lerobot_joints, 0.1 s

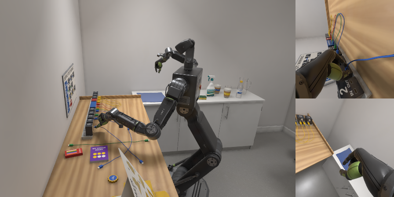R joints 108 85 -74 130 76 -101 70, 372 -376 330, 4 4 -100, 86 -51 2, 7, tips 15 31 125, 15 63 125, 7 44 74, -10 40 66, -21 39 59. L joints 15 43 -10 94 60 -48 -84, 569 350 53, 69 29 -66, -33 94 7, 2, tips 14 -35 124, 16 -59 125, 7 -45 63, -10 -43 56, -22 -42 51. Torso joints 441. Base. Camera -242 1488 781, 33 -88 -35, -93 -36 3
{"right_j1.pos": 107.5, "right_j2.pos": 85.4, "right_j3.pos": -74.2, "right_j4.pos": 130.3, "right_j5.pos": 76.1, "right_j6.pos": -100.8, "right_j7.pos": 70.3, "right_grip.pos": 7, "right_thumb_x.pos": 14.7, "right_thumb_y.pos": 31.2, "right_thumb_z.pos": 124.7, "right_index_x.pos": 15.5, "right_index_y.pos": 62.6, "right_index_z.pos": 125.4, "right_middle_x.pos": 6.5, "right_middle_y.pos": 43.6, "right_middle_z.pos": 73.8, "right_ring_x.pos": -9.8, "right_ring_y.pos": 40.2, "right_ring_z.pos": 66.2, "right_little_x.pos": -20.9, "right_little_y.pos": 39.2, "right_little_z.pos": 59.2, "left_j1.pos": 15.1, "left_j2.pos": 42.7, "left_j3.pos": -9.6, "left_j4.pos": 94.1, "left_j5.pos": 60.3, "left_j6.pos": -47.8, "left_j7.pos": -83.9, "left_grip.pos": 2, "left_thumb_x.pos": 14.4, "left_thumb_y.pos": -34.6, "left_thumb_z.pos": 124.1, "left_index_x.pos": 15.7, "left_index_y.pos": -58.6, "left_index_z.pos": 125.5, "left_middle_x.pos": 6.9, "left_middle_y.pos": -44.9, "left_middle_z.pos": 62.7, "left_ring_x.pos": -10.1, "left_ring_y.pos": -43.2, "left_ring_z.pos": 55.9, "left_little_x.pos": -21.9, "left_little_y.pos": -41.6, "left_little_z.pos": 50.8, "t1.pos": 440.5, "forward.pos": 0.0, "left.pos": 0.0, "turn_left.pos": 0.0}

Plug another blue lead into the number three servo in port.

{"right_j1.pos": 107.5, "right_j2.pos": 85.4, "right_j3.pos": -74.2, "right_j4.pos": 130.3, "right_j5.pos": 76.1, "right_j6.pos": -100.8, "right_j7.pos": 70.3, "right_grip.pos": 7, "right_thumb_x.pos": 14.9, "right_thumb_y.pos": 31.2, "right_thumb_z.pos": 124.7, "right_index_x.pos": 15.3, "right_index_y.pos": 63.1, "right_index_z.pos": 125.3, "right_middle_x.pos": 6.4, "right_middle_y.pos": 43.1, "right_middle_z.pos": 73.2, "right_ring_x.pos": -9.9, "right_ring_y.pos": 40.1, "right_ring_z.pos": 66.2, "right_little_x.pos": -21.4, "right_little_y.pos": 39.2, "right_little_z.pos": 58.6, "left_j1.pos": 16.0, "left_j2.pos": 42.6, "left_j3.pos": -9.9, "left_j4.pos": 92.8, "left_j5.pos": 61.0, "left_j6.pos": -47.7, "left_j7.pos": -84.9, "left_grip.pos": 0, "left_thumb_x.pos": 14.8, "left_thumb_y.pos": -44.7, "left_thumb_z.pos": 121.1, "left_index_x.pos": 17.2, "left_index_y.pos": -47.0, "left_index_z.pos": 121.7, "left_middle_x.pos": 6.8, "left_middle_y.pos": -44.9, "left_middle_z.pos": 62.7, "left_ring_x.pos": -10.2, "left_ring_y.pos": -43.4, "left_ring_z.pos": 55.8, "left_little_x.pos": -21.0, "left_little_y.pos": -41.9, "left_little_z.pos": 50.8, "t1.pos": 440.5, "forward.pos": 0.0, "left.pos": 0.2, "turn_left.pos": 0.0}
